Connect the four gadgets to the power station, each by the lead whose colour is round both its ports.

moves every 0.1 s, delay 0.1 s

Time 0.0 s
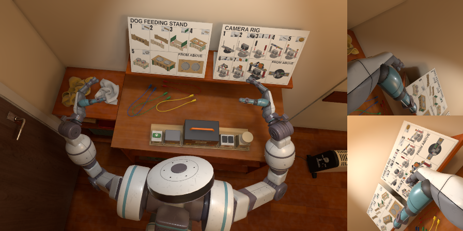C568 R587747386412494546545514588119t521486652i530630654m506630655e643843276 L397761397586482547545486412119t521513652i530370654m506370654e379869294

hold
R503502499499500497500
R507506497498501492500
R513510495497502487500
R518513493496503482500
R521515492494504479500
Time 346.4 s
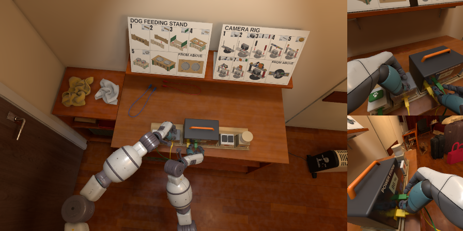C568 R531845337510567573597509478014t523533653i523581655m509554592e516880218 L496825354542590494486499401003t521459653i524425655m509446593e386779251

R498487487 L500491500t496505501
R498480484e502498503 L499486500t502497500
R497471481500499500500t499501500e504496508 L498482500t505493499
R495464482499494500500e499495511 L494477500t505493499e496485500
R493463487498488499500e488496511 L490473499500499500500t503495499e490482499
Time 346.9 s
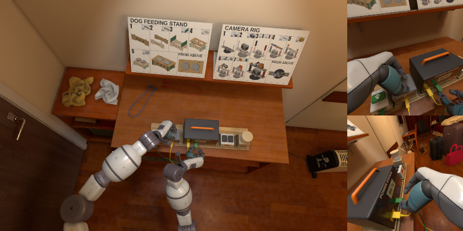C568 R529834329509567573597509479012t522535653i523581655m509554593e516879220 L495819354542591494487500401006t519462654i524425655m509446593e385775251

R492471494497481498500e494497506 L479472495501495499500e477481495
R490482499497476498500e507499501 L468478490501490499500e464483492
R490488502498474497500e519499499 L461483486501487499500e457484489
R489489503498473497500e520498500 L461487484501486499500e458486487
R490490504498473497500e521496501 L461488484501486499500e460487486
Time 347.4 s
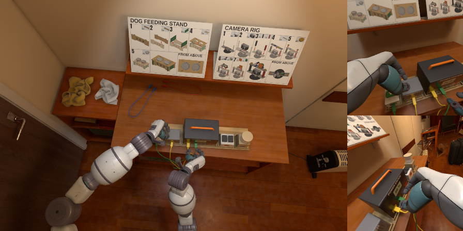C568 R524823327488570570599506511012t521535653i523581655m509554593e517878221 L484808351543590501498502400003t521459654i524425655m509446593e373768248

R490489504498473497500 L460488484501485500500e464488486
R489490504498473497500 L460489484501485500500e466487485
R489489504499473497500e529491505 L460488484501485500500
R489489505499473497500e531489506 L460488484500486500500
R489489505499473496500 L460488484500485500500
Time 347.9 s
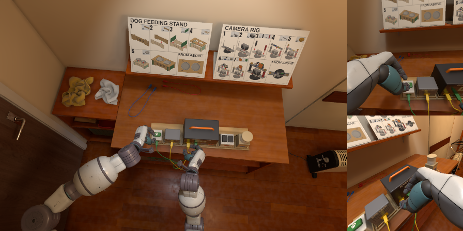C568 R517818328462574555584502555012t521535653i523581655m509554593e529874223 L464802344543589515524505403003t521458654i524425655m509446593e353761241

R488489505500473497500 L461488484501485500500
R488490505500473497500 L460489484501485501500e475491484
R488490505500473497500 L460489484501486501500e477488484
R489489506501474497500 L461488484501485501500e480488485
R488489506501474497500 L462488484501485501500e481489485
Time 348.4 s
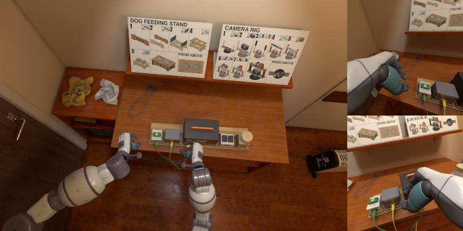C568 R510812330446579530546497589012t521535653i523581655m509554593e540867230 L441795336537588529550507414003t521458654i524425655m509446593e337756231

R487489505501474497500 L461488485501485501500e482489485
R487490505502473497500 L461488485501485501500e483489485
R486490506502473497500 L461488485500485501500e483491485
R486489506502474497500e513478518 L461488485500485501500e485491486
R486489505502474498500e514477518 L461489485501485501500e485491486
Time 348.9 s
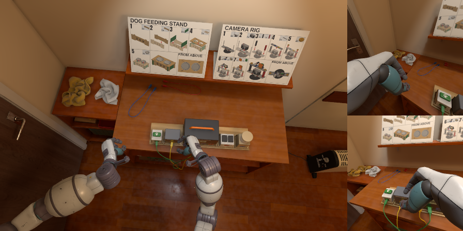C568 R503807331442581509506493600012t521535653i523581655m509554593e545859237 L423789329529587539569509428003t521458653i524425655m509446593e330752225

R486489505502474498500e517475517 L462488485501485501500e487491486
R486489506503474498500e520472517 L461487485501485501500e488491486
R486490506503474499500e515472518 L461488485500485502500e488492487
R486490505503474499500e513471519 L461489485501485502500e489492487
R485490505503474499500e509470520 L464489486501486502500e491492488
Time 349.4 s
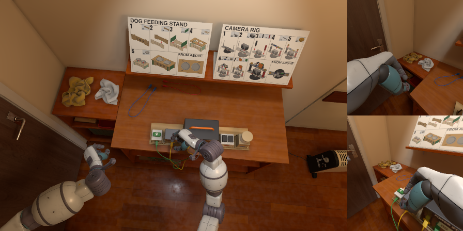C568 R496802332448584487461490592012t521535653i523581655m509554593e553846246 L403783321517586548585512449003t521458653i524425655m509446593e322748217

R486490504503475499500e503472520 L466490487500487501500e492493489
R488491504502479500500e502475517 L472491490500489501500e494494492
R491494503502485501500e506479511 L478494493500491501500
R496497502501492501500e506488505 L489498496
hold
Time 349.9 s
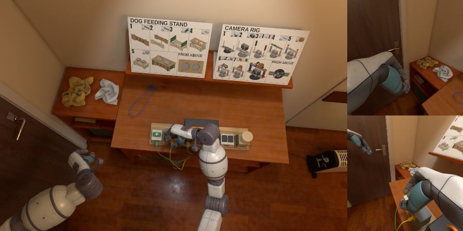C568 R490797334457586472429487569012t521535653i523581655m509554593e556833255 L386778316506585552594514468003t521458653i524425655m509446593e318745212

R501501500500500500500
R500500500 L500500501
hold
Re509495498
Re522488494
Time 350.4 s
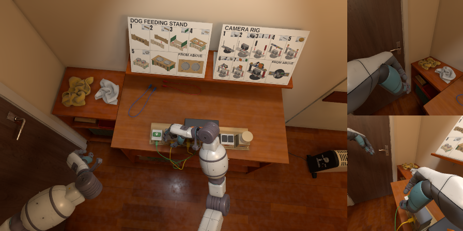C568 R490797334457586472427486567012t521535653i523581655m509554593e557832255 L385777315504586551594514469003t521458653i524425655m509446593e317745212

Re532481492
Re533478491
R500500500e532476491
Re530475491
Re529475491
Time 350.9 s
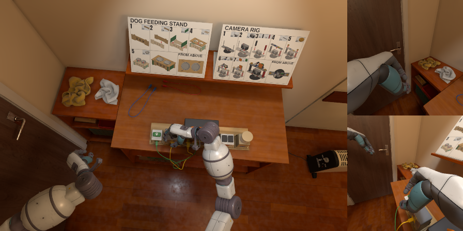C568 R490797334458586472427486567012t521535653i523581655m509554593e573820251 L386777315504586551594514469003t521458653i524425655m509446593e317745212

Re526474492
R500500500e524473492
Re522473492
Re520473493
Re519473493
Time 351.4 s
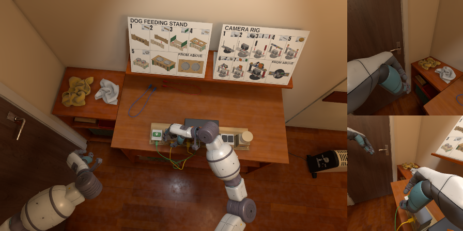C568 R490797334458586472427486567012t521535653i523581655m509554593e585806247 L386777315504586551594514469003t521458653i524425655m509446593e317745212

R500500500e516474494
Re514476494
Re512476495
Re511477495
Re510478495
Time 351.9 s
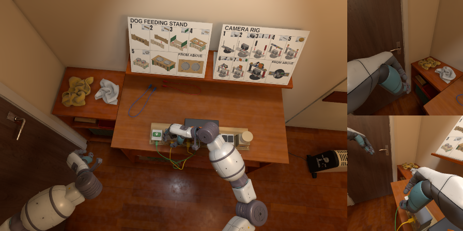C568 R490797334457586472427486567012t521535653i523581655m509554593e590796245 L386777315504586551594514469003t521458653i524425655m509446593e318745212

Re508480496
Re507479497
Re506480497
R500500500e506482496
Re505482497
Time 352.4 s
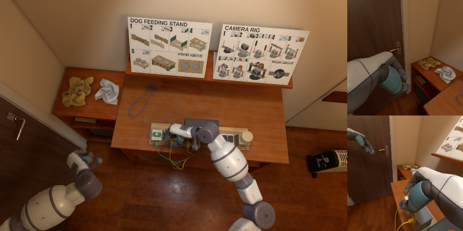C568 R490797334457586472427486567012t521535653i523581655m509554593e594785243 L386778315504586551594514469003t521458653i524425655m509446593e318745212

Re504482498
Re504483497
Re503485497
Re503484497
Re503484497
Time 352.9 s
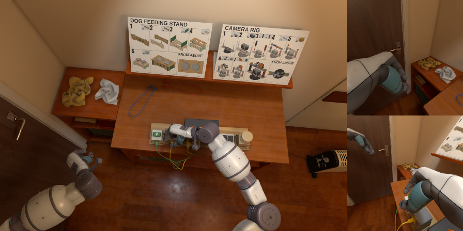C568 R490797334457586472428486568012t521535653i523581655m509554593e596777242 L385777315504586551594514469003t521458653i524425655m509446593e318745212

Re502486498
Re501486499
Re501484499
Re502485497
Re501485499
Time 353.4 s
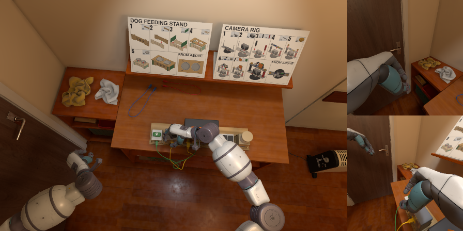C568 R490797334457586472428486568012t521535653i523581655m509554593e597769241 L386778315504586551594514469003t521458653i524425655m509446593e317745212

Re500485499 Le500500500
Re499486499 Le499502500
R499500500e499485498
Re499486499
R500500499500499500500e499484498
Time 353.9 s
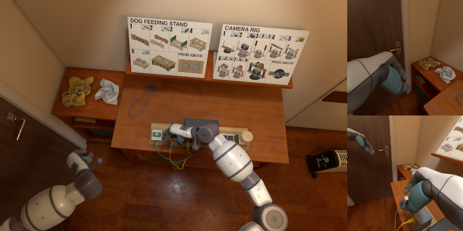C568 R490797334457586472428486568012t521535653i523581655m509554593e597762240 L386777315504586551594514469003t521458653i524425655m509446593e317745212

R500500500e498483499
R500500500500500500500e498484499
Re498488500
hold
hold
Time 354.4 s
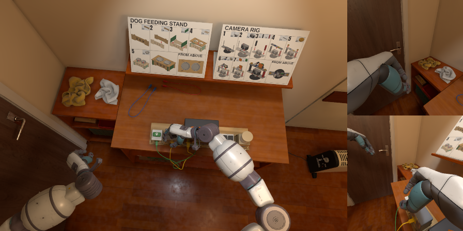C568 R490797334457586472427486567012t521535653i523581655m509554593e596754240 L385778315504586551594514469003t521458653i524425655m509446593e317746212

hold
hold
hold
B505500500
B516501500
B531501500
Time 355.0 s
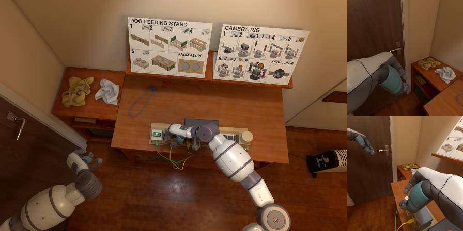C568 R490797334457586472427486567012t521535653i523581655m509554593e596754240 L385777316504586552594514469003t521458653i524425655m509446593e317745212

B545502500
B556502500
B563502500
B566502500
B566503500
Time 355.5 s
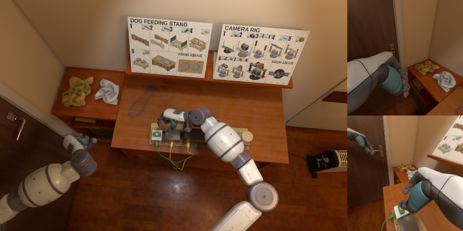C568 R481797359457586472427486567012t521535653i523581655m509554593e589754261 L376778340504586551594514469003t521458653i524425655m509446593e310745233

B563503500
B557502500
B547502500
B535501500
B521501500
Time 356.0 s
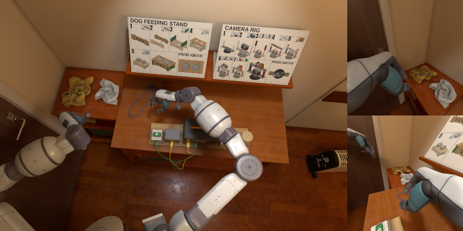C568 R470798387457586471427487567012t521535653i523581655m509554593e578754290 L366778368504586551594514469003t521458653i524425655m509446593e299745262

hold
hold
hold
hold
hold
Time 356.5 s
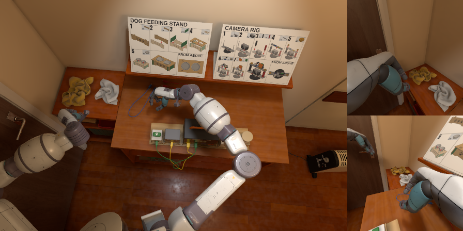C568 R470797388457586472427486567012t521535653i523581655m509554593e576754295 L365777370504586552594514469003t521458653i524425655m509446593e297745267

hold
hold
hold
hold
hold
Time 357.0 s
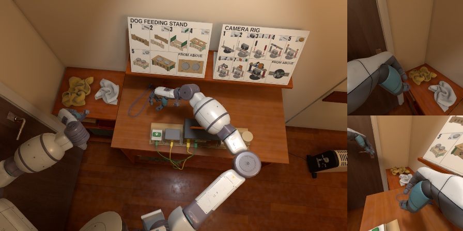C568 R470797389457586472427486567012t521535653i523581655m509554593e576754295 L365777370504586551594514469003t521458653i524425655m509446593e297745267

R497506509503500496500t500501500 L507503499502502502500t501501500i500499500
R493512517507500492500e490501512 L515506497503504503500t501504500i500496500
R484519525512500488500e484504519 L524510494505507505500t500508500i499493500
R476524529514500485500e477498524 L528512493507509507500t500509500i499491500
R467526530515500484500 L533514492508511508500i499494500
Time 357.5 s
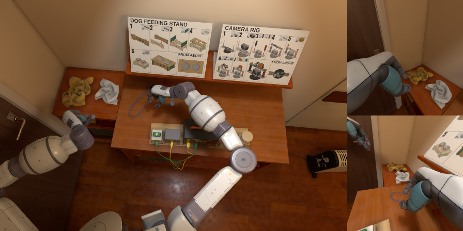C568 R466803397468593481426488566011t521536653i523581655m509554593e573754299 L372780369503583555591521464010t521464653i523420655m509446593e298746268

R462526530515500485500 L535514492509511507500e507503509
R460527528516499485500 L536515491509512507500e509502510
R460527528516499485500e461491529 L537515491510512507500e509504510
R460527528516499485500e459494528 L536515491510512507500e511508512
R460529528516499486500e454492528 L536515491510512506500e510508513
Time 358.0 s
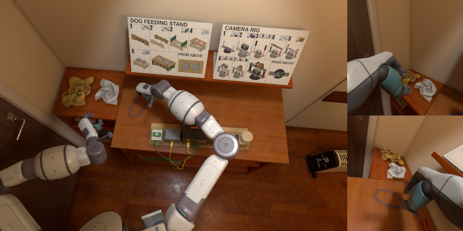C568 R449817412494600505422492562011t521536653i523581655m509554593e555748314 L390787365505573568578539452017t521468653i523416655m509446593e303747273

R460528529517499486500e453489525 L536515492510513506500e512507511
R460528528517499486500e452502526 L535515491510513506500e510507513
R461529528518499486500e451508525 L535515491510513506500e512507511
R466530529518498486500 L536515492511513505500
R484527532518498486500 L536515493511514504500e513510512
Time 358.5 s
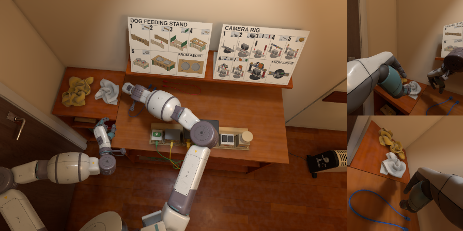C568 R431832428518593531419496559011t521536653i523581655m509554593e531748328 L408793361513562578561557445017t521468653i523416655m509446593e309751280

R506523533517498486500 L535516492511514504500e513511512
R530515531515498488500 L535514492511514504500e515509512
R543508526512498491500 L536515492511514504500e514511512
R551506524510499493500 L534514493510513504500e515510512
R547505522509499494500 L530513494509512503500e512508510
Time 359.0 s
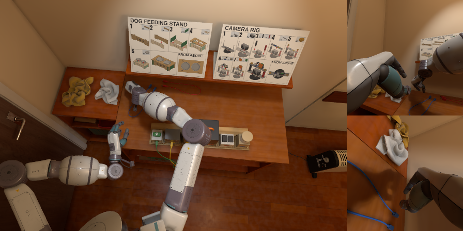C568 R443839445535577554416499555011t521536653i523581655m509554593e526754331 L429801357529546584541573445017t521468653i523416655m509446593e318757287

R539506518507499494500 L523511495508510502500e511509508
R529502514506499496500 L518507496506508501500e509505506
R517503507 L510505497503505501500
R508501503502500499500
hold
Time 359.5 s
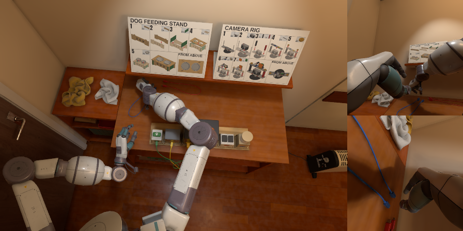C568 R456841451538570560416500554011t521536653i523581655m509554593e531757329 L437805355537540584533579448017t521468653i523416655m509446593e322759290

hold
L500500500
hold
hold
R499499499 L501500500
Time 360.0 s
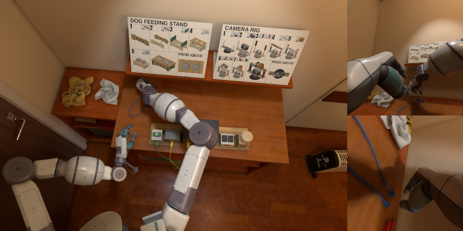C568 R456841451538569561416500554011t521536653i523581655m509554593e532757329 L437805355538540583533579447017t521468653i523416655m509446593e322759290

hold
R500499499
hold
hold
hold
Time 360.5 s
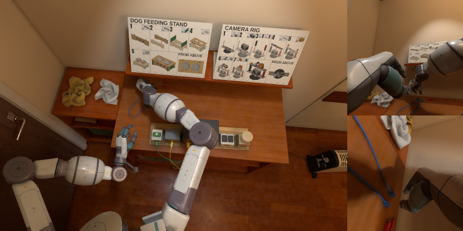C568 R456841450538569561416500554011t521536653i523581655m509554593e532757329 L437805355538540583533579447017t521468653i523416655m509446593e322759290

R500507504
R500514507
R500519509
R499517509
R500515507
R500511505
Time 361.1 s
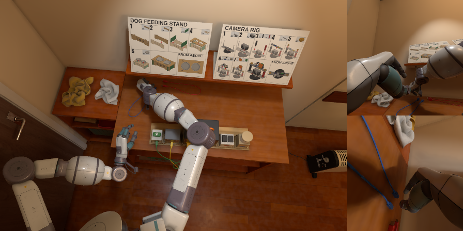C568 R456847454539570561416500554011t521536653i523581655m509554593e529761331 L437805355538540583533579447017t521468653i523416655m509446593e322759290

hold
R500502501500499500500
hold
R500500500
Re498495500
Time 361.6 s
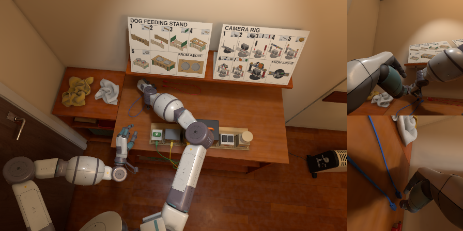C568 R456850455538569561415500553011t521536653i523581655m509554593e528763332 L437805355538540583533579447017t521468653i523416655m509446593e322759290

hold
hold
hold
hold
R500505497500501500500
R500508494500502500500
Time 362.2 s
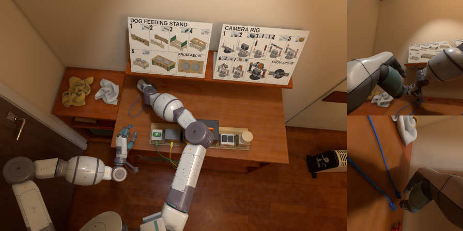C568 R456850455538569561415500553011t521536653i523581655m509554593e527762332 L437805355538540583533579447017t521468653i523416655m509446593e322759290

R500511495
R499510498
R500508500
hold
hold
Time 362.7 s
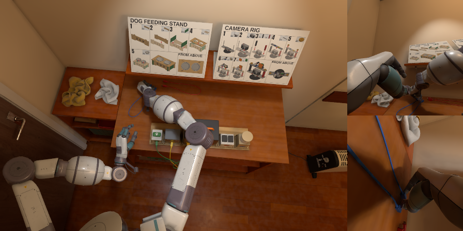C568 R456854453539569561416500554011t521536653i523580655m509554593e528765332 L437804355538540583533579447017t521468653i523416655m509446593e322759290

R499503501t500503500i500496500
R498503501t500505500i501495500
R498503501t500505500i501495500
Rt500505500i501494500
R501503499t500504500i501494500
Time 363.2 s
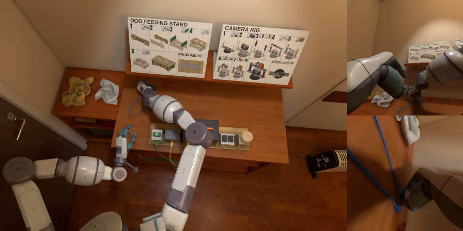C568 R455854454539569561416499554004t521541653i523577655m509554593e527765332 L437804355538540584533579448017t521468653i523416655m509446593e322759290

Rt500504500i501493500
Rt500505500i501491499
Rt500505500i502490499
Rt500501499i501493498
Rt501505498i502490497m500500498
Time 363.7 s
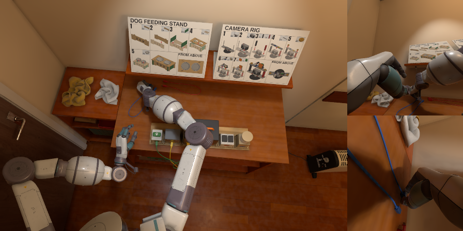C568 R455853453539569561416499554000t521545654i524573657m509554593e527765332 L437804355538540584533579448017t521468653i523416655m509446593e322759290

Rt501509496i502487495m500499496
Rt501511496i502486495
Rm500500496
R501500500t501512497i503484495m500500496
R502494500m500500496
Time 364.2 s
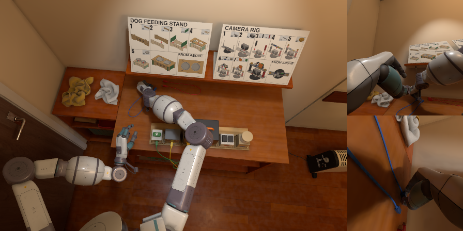C568 R455853453539569561416499554000t522546653i524572656m509554587e528765332 L437804355538540583533579448017t521468653i523416655m509446593e322759290

R503488496499502500500t501513496m500500496
R504484490500504500500t501510497i501489497m500500496
R508487478500508500500t501506498i501493498m500500496e515491493
R514493465500514500500m500501497e520495491
R519499455499518500500t501507498i501491497e522498490
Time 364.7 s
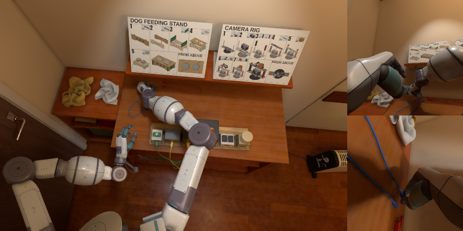C568 R458848447543569557421499561000t522545653i524571656m509554581e531762330 L437805355538540583533579447017t521468653i523416655m509446593e322759290

R521501450499520500500t501509498i501490497m500501498e519498491
R519503455500519499500t501511497i501489497e514499493
R515507463500515499500t501512496i502488496m500501499e508501496
R509511476499510499500t501513496i502487496
R505515489t502514496i503485495
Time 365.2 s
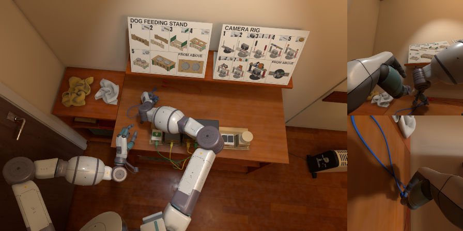C568 R467849425558570543441499581000t522545653i524571656m509556579e540762326 L437804355538540583533579448017t521468653i523416655m509446593e322759290

R502514497
R500508500500501500500t501510497i501489496m500500499
R500502500500501500500t501506498i501493498
Rt501508498i501492498
Ri501492498m500500501
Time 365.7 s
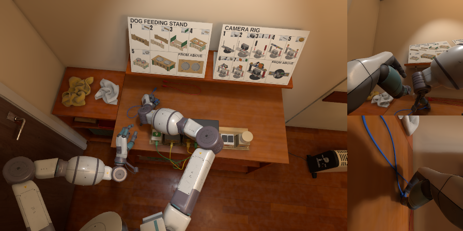C568 R468853423559570540444500583000t522544653i524571656m509556578e540764326 L437804355538540583533579448017t521468653i523416655m509446593e322759290

Rt501507498i501494498m500500501
Rt500502499i500498499
R501501501t500499500i500501500m500500499
hold
Rt500499500i500501500
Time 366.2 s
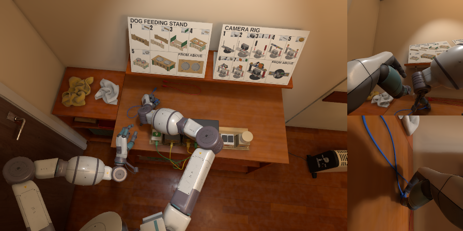C568 R468853423560570540444500583001t521543654i524572656m509556579e540764326 L437804355538540583533579448017t521468653i523416655m509446593e322759290

Ri500502500
Rt500497500i500504500
Rt500497500i499505500
Ri499505500
Rt501500500i499504500
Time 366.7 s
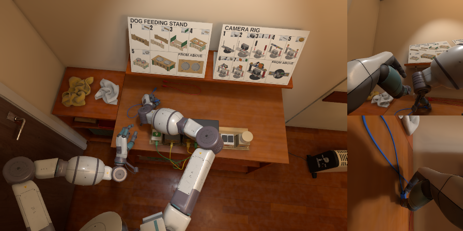C568 R468853423560570540444500583005t521540654i524575655m509556578e540764326 L437804355538540583533579447017t521468653i523416655m509446593e322759290

R500500500500500501500t501501499i500503500
R500499501497500505500t500502500
R502498501493500509500t500501500
R503498502490500514500
R504498502487500518500i500499501e517495490
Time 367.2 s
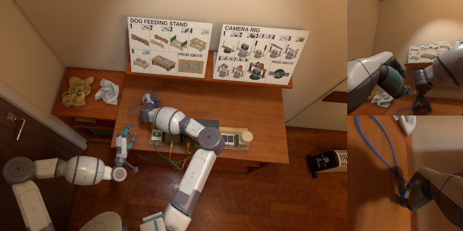C568 R468853424551579534444500583006t522541653i523578655m509556578e544764324 L437804355538540583533579448017t521468653i523416655m509446593e322759290

R504498503486499521500
R504499503485499521500i501498500
R505500503485500521500i501498500
R505501503485500522500
R505501503485500522500
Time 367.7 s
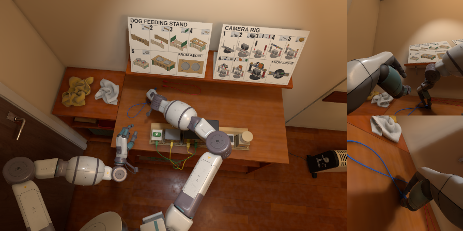C568 R469852424519597513444500583005t522541653i524577656m509556578e552764319 L437804355538540583533579448017t521468653i523416655m509446593e322759290

R505502503485500521500i500498499
R505502504485500521500
R505502504486499520500
R504501503488499518500i500501500m500498503
R503500502491500514500m500497504e501515499
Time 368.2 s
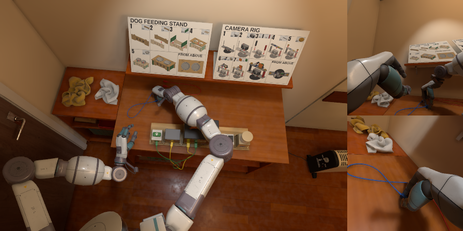C568 R470853425484598489444500583004t522541653i524575655m509555579e554773317 L437805355538540583533579447017t521468653i523416655m509446593e322759290

R501500501495500508500m500498504
R500500500498500503500
Rm500500503
Ri500499500m500502506
Rm500501506
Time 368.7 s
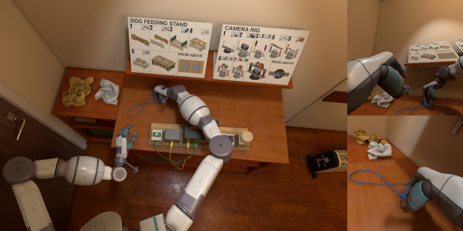C568 R470853425477596485444500583003t522541653i524576655m509553584e554775317 L437804355538540583533579447017t521468653i523416655m509446593e322759290

hold
Rm499500505
R500500500500501500500t500499500i500501500
R501500500499504500500
R503501500499508501500
